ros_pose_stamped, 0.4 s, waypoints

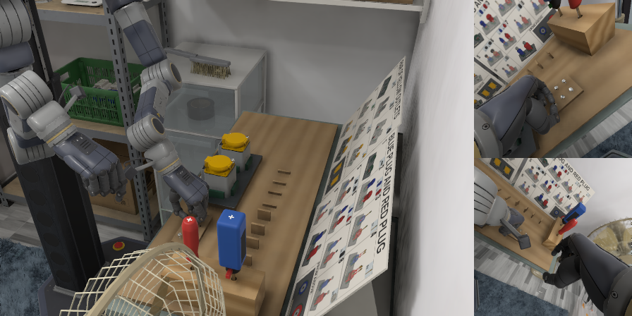R 333 -310 194, 0 0 -100, 100 0 0, 26, tips 15 18 124, 15 75 125, 6 43 74, -10 41 66, -21 39 60. L 438 -164 25, -1 -1 -100, -99 17 0, 0, tips 17 -35 106, 19 -54 108, 6 -43 71, -10 -41 63, -21 -39 57. Base. Camera 817 -887 743, -28 78 -55, 95 33 -1
right_pose: {position: {x: 0.3327, y: -0.3096, z: 0.1945}, orientation: {x: -0.708, y: -0.707, z: -0.001, w: 0.001}}
right_gripper: {position: 0.0261}
right_thumb: {thumb_x: 0.0149, thumb_y: 0.0181, thumb_z: 0.1245}
right_index: {index_x: 0.0152, index_y: 0.0751, index_z: 0.1251}
right_middle: {middle_x: 0.0062, middle_y: 0.0432, middle_z: 0.0740}
right_ring: {ring_x: -0.0100, ring_y: 0.0406, ring_z: 0.0656}
right_little: {little_x: -0.0214, little_y: 0.0387, little_z: 0.0598}
left_pose: {position: {x: 0.4384, y: -0.1639, z: 0.0246}, orientation: {x: 0.644, y: -0.765, z: 0.001, w: 0.004}}
left_gripper: {position: 0.0000}
left_thumb: {thumb_x: 0.0173, thumb_y: -0.0351, thumb_z: 0.1062}
left_index: {index_x: 0.0188, index_y: -0.0541, index_z: 0.1076}
left_middle: {middle_x: 0.0061, middle_y: -0.0432, middle_z: 0.0713}
left_ring: {ring_x: -0.0100, ring_y: -0.0406, ring_z: 0.0631}
left_little: {little_x: -0.0214, little_y: -0.0394, little_z: 0.0573}
base: {forward: 0.0000, left: 0.0000, turn_left: 0.000}

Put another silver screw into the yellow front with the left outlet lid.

right_pose: {position: {x: 0.3328, y: -0.3093, z: 0.1949}, orientation: {x: -0.707, y: -0.707, z: -0.002, w: 0.003}}
right_gripper: {position: 0.0253}
right_thumb: {thumb_x: 0.0147, thumb_y: 0.0179, thumb_z: 0.1245}
right_index: {index_x: 0.0151, index_y: 0.0750, index_z: 0.1251}
right_middle: {middle_x: 0.0061, middle_y: 0.0433, middle_z: 0.0733}
right_ring: {ring_x: -0.0100, ring_y: 0.0406, ring_z: 0.0657}
right_little: {little_x: -0.0212, little_y: 0.0386, little_z: 0.0598}
left_pose: {position: {x: 0.4384, y: -0.1639, z: 0.0446}, orientation: {x: 0.644, y: -0.765, z: 0.001, w: -0.002}}
left_thumb: {thumb_x: 0.0174, thumb_y: -0.0362, thumb_z: 0.1055}
left_index: {index_x: 0.0189, index_y: -0.0524, index_z: 0.1072}
left_middle: {middle_x: 0.0060, middle_y: -0.0431, middle_z: 0.0712}
left_ring: {ring_x: -0.0101, ring_y: -0.0406, ring_z: 0.0633}
left_little: {little_x: -0.0211, little_y: -0.0394, little_z: 0.0573}
base: {forward: 0.0000, left: 0.0004, turn_left: 0.000}
